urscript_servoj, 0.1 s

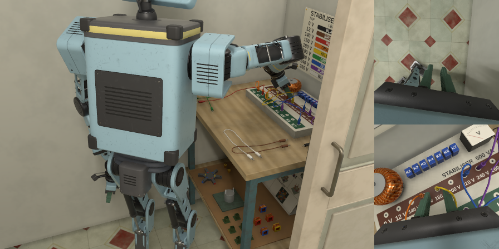R joints 99 43 -121 71 -115 66 -72, 573 -472 909, 21 -49 -85, -91 -40 0, 30. L joints 31 25 -123 63 29 -41 33, 35 288 474, -15 21 -97, 88 47 -4, 20. Torso joints 508. Base. Camera -1054 -536 1682, 80 30 -52, 34 -94 -2
servoj([1.7286, 0.7533, -2.1040, 1.2440, -2.0088, 1.1590, -1.2579]) # right
rq_move(185) # right
servoj([0.5412, 0.4354, -2.1515, 1.0910, 0.5089, -0.7130, 0.5816]) # left
rq_move(208) # left
set_torso([0.508])
set_base([0.000, 0.000, 0.0000])

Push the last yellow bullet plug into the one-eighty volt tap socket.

servoj([1.8079, 0.7678, -2.1075, 1.3261, -1.9423, 1.2196, -1.2523]) # right
rq_move(175) # right
servoj([0.5413, 0.4353, -2.1518, 1.0907, 0.5104, -0.7123, 0.5803]) # left
set_base([0.000, 0.000, -0.0002])
